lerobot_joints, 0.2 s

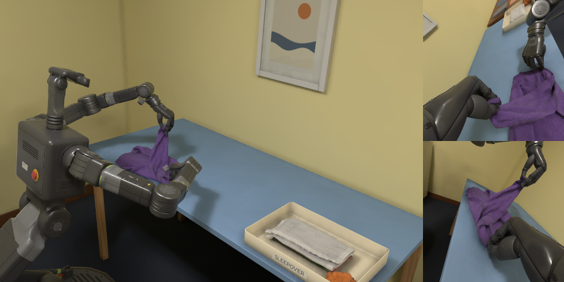R joints 70 66 -66 102 121 -48 -46, 491 -205 803, 0 34 -94, 43 85 31, 0, tips 14 39 125, 22 48 125, 2 48 126, -13 47 121, -28 49 109. L joints 106 18 -74 71 92 -71 -6, 607 -16 968, 0 0 -100, -51 86 0, 0, tips 14 -40 124, 22 -50 126, 3 -47 126, -13 -47 122, -28 -49 109. Torso joints 168. Base. Camera -558 -1467 1721, 66 64 -40, 71 -71 3
{"right_j1.pos": 70.0, "right_j2.pos": 66.1, "right_j3.pos": -66.2, "right_j4.pos": 102.0, "right_j5.pos": 120.6, "right_j6.pos": -48.3, "right_j7.pos": -45.8, "right_grip.pos": 0, "right_thumb_x.pos": 13.7, "right_thumb_y.pos": 38.8, "right_thumb_z.pos": 124.9, "right_index_x.pos": 22.0, "right_index_y.pos": 48.3, "right_index_z.pos": 125.0, "right_middle_x.pos": 1.8, "right_middle_y.pos": 48.4, "right_middle_z.pos": 126.0, "right_ring_x.pos": -12.9, "right_ring_y.pos": 47.2, "right_ring_z.pos": 121.4, "right_little_x.pos": -28.0, "right_little_y.pos": 48.9, "right_little_z.pos": 109.3, "left_j1.pos": 105.7, "left_j2.pos": 17.8, "left_j3.pos": -74.1, "left_j4.pos": 71.4, "left_j5.pos": 92.3, "left_j6.pos": -71.0, "left_j7.pos": -5.6, "left_grip.pos": 0, "left_thumb_x.pos": 14.3, "left_thumb_y.pos": -40.1, "left_thumb_z.pos": 124.4, "left_index_x.pos": 22.3, "left_index_y.pos": -50.2, "left_index_z.pos": 125.6, "left_middle_x.pos": 3.3, "left_middle_y.pos": -47.2, "left_middle_z.pos": 125.9, "left_ring_x.pos": -12.8, "left_ring_y.pos": -46.9, "left_ring_z.pos": 122.0, "left_little_x.pos": -27.7, "left_little_y.pos": -48.9, "left_little_z.pos": 109.4, "t1.pos": 168.3, "forward.pos": 0.0, "left.pos": 0.0, "turn_left.pos": 0.0}

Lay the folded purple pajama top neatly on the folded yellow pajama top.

{"right_j1.pos": 70.0, "right_j2.pos": 66.1, "right_j3.pos": -66.2, "right_j4.pos": 101.9, "right_j5.pos": 120.6, "right_j6.pos": -48.3, "right_j7.pos": -45.9, "right_grip.pos": 0, "right_thumb_x.pos": 19.2, "right_thumb_y.pos": 72.4, "right_thumb_z.pos": 108.6, "right_index_x.pos": 18.5, "right_index_y.pos": 30.4, "right_index_z.pos": 116.3, "right_middle_x.pos": 4.7, "right_middle_y.pos": 38.3, "right_middle_z.pos": 120.5, "right_ring_x.pos": -12.9, "right_ring_y.pos": 47.8, "right_ring_z.pos": 121.4, "right_little_x.pos": -27.9, "right_little_y.pos": 49.6, "right_little_z.pos": 109.3, "left_j1.pos": 105.2, "left_j2.pos": 17.2, "left_j3.pos": -74.5, "left_j4.pos": 69.5, "left_j5.pos": 91.5, "left_j6.pos": -70.3, "left_j7.pos": -5.6, "left_grip.pos": 0, "left_thumb_x.pos": 19.5, "left_thumb_y.pos": -71.6, "left_thumb_z.pos": 108.5, "left_index_x.pos": 18.6, "left_index_y.pos": -30.5, "left_index_z.pos": 116.7, "left_middle_x.pos": 4.9, "left_middle_y.pos": -38.2, "left_middle_z.pos": 120.8, "left_ring_x.pos": -12.7, "left_ring_y.pos": -46.8, "left_ring_z.pos": 122.0, "left_little_x.pos": -27.7, "left_little_y.pos": -48.8, "left_little_z.pos": 109.4, "t1.pos": 168.2, "forward.pos": 0.0, "left.pos": 0.1, "turn_left.pos": 0.0}
